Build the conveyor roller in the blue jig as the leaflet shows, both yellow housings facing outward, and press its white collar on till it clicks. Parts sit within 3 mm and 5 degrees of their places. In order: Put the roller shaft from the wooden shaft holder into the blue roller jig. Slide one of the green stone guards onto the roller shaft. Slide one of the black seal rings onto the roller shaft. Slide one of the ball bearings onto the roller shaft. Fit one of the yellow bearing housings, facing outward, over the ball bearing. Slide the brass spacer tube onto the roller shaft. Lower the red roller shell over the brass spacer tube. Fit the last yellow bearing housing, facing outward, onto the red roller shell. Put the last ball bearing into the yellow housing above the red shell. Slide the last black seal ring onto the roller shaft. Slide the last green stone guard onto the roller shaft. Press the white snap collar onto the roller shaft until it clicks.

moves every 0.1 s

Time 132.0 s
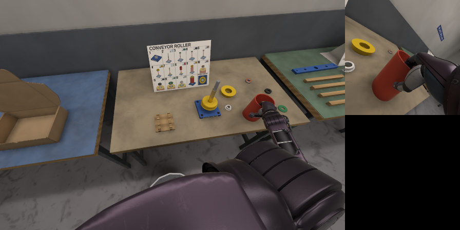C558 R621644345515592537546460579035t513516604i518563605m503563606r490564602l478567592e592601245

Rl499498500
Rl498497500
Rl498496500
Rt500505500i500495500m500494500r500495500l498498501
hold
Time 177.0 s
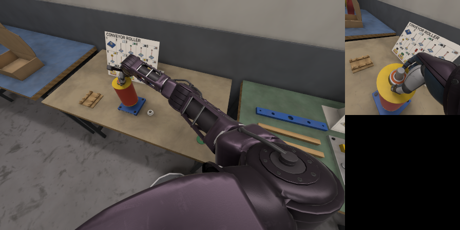C558 R431617376455589491480499598032t514507605i513565605m505538553r492536547l481535542e510582315

Rt499497500m500499505r500499503l500499503
Rt498499500m500498506r500498506l501498505
Rm500499506r500500504l501499503
Rt497500500i499500500m500500505r500500503
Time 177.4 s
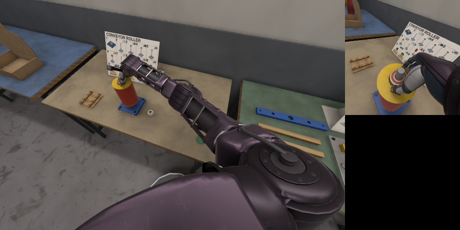C558 R431617376455589491480499598035t514505605i513570605m505536560r492534552l482533546e510582315

Rt497501500r500500502l501499502
R500498499
R500494499r500500502l500499502
R500493499r500500502l500500502
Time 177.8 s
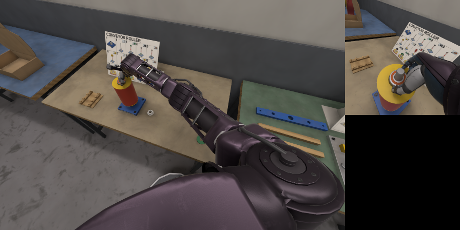C558 R431615376455589492480499598034t511506605i512570605m505537562r492534554l482532548e510582315

Rt500502500
R499498498t501502500
hold
Rt501501500
R500497498t501510500i500489500
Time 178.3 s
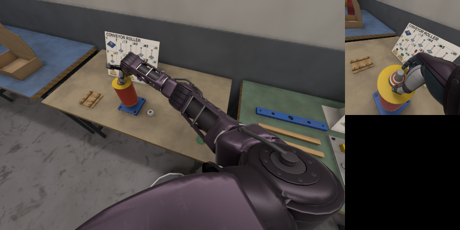C558 R431615376455589492480499598033t512508605i512570605m505537562r492534555l482533550e510581316

R500494497t500511500i500488500
R499493496t500511500i500489500
Rt500503500
Rt500504500
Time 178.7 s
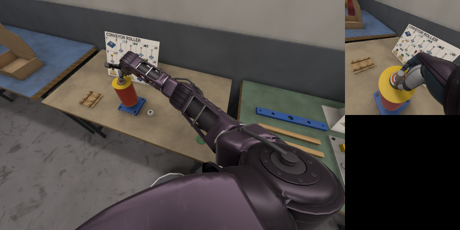C558 R431613376455589492480499598016t512519605i512558606m505536562r492534555l482533550e510581316

Rt501507498i501491498
Rt500502500i500499500
Ri500501500
R500502499
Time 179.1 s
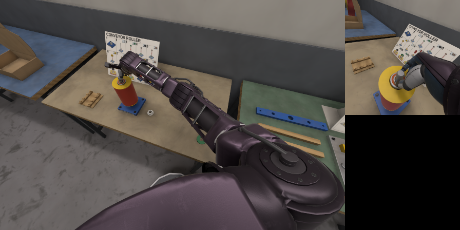C558 R431613376455589492480499598012t513522604i513556605m505537562r492534555l482533550e510581316

R500506499
R500510498
R499511498
R499511499e499500499
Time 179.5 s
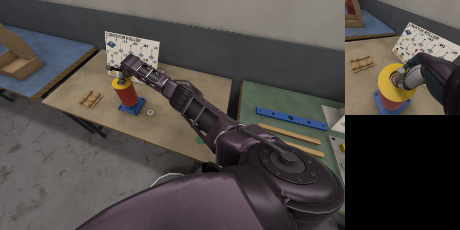C558 R431617376455589492480499598014t512520605i513557605m505537562r492534555l482533550e510582315

R499511499
R500508499
R500505498
R501499499
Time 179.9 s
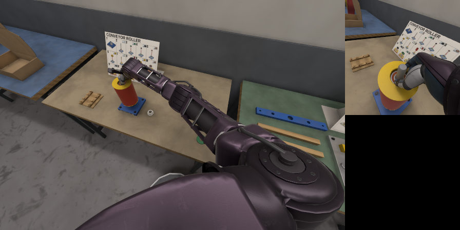C558 R431620376454589492480499598011t514523604i513556605m505537562r492534555l482533550e510583315

R502490500i500502500
R509481501
R519476502
R523478503
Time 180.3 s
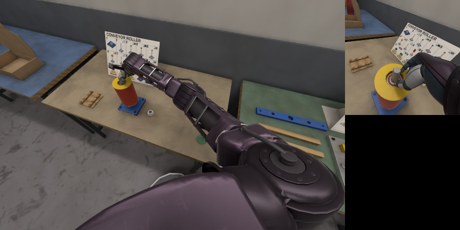C558 R435613376455589492480499598014t513521605i513558605m505537562r492534555l482533550e515582317

R519483503
R512489501
hold
R500498499
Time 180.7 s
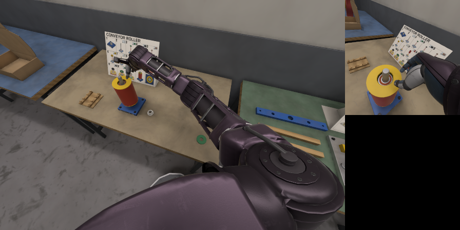C558 R441609377455589492480499598014t512521605i513558605m505537562r492534555l482533550e520582318

hold
hold
R510504495500502499500t500488500i499512500
R523509492500505499500t500481500i499519500
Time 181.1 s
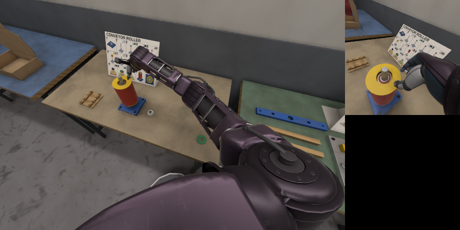C558 R444610377455589492482499598021t512516605i513563605m505537562r492534555l482533550e522582318

R536515488500508499500i500517500
R543518486500510499500
R547521485500510499500e545520490
R548521485499510499500
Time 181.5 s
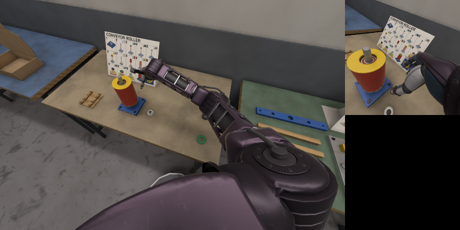C558 R462617372455590499496499600042t512502605i513577605m505537562r492534555l482533550e538591315

R548522484499511499500
R548522484499511499500
R548522484499511498500
R548521485499511498500
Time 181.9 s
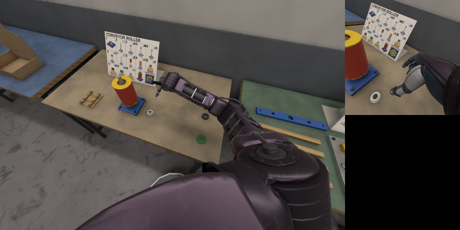C558 R483626366457590505512500599042t513502605i513577605m505537562r492534555l482533550e555597307

R548521485500511498500
R548521485500510499500e538501478
R548521485499511499500e538497478
R548521485499511499500
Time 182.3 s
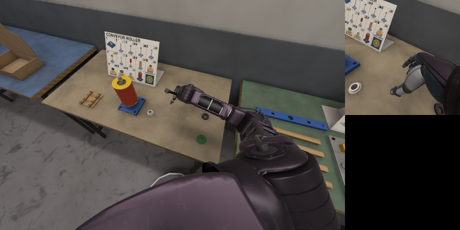C558 R503635360460591511528500596042t513502605i513577605m505537562r492534555l482533550e571599298

R547522485499511498500
R548521485500511498500
R548521485500511498500
R547521485499510499500
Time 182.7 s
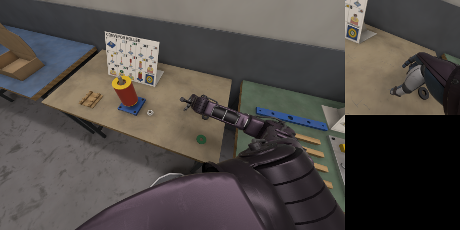C558 R524644354464592517543500590042t513502605i513577605m505537562r492534555l482533550e584597288

R548521485499511499500
R547521485500511498500e523486482
R546521486500511498500
R543519487499510499500
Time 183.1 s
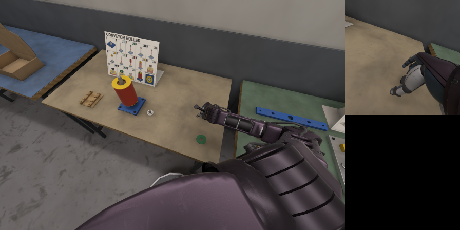C558 R542652349468592521555500584042t513502605i513577605m505537562r492534555l482533550e593591280

R535515489499508499500
R524511492500506499500
R512506496
hold
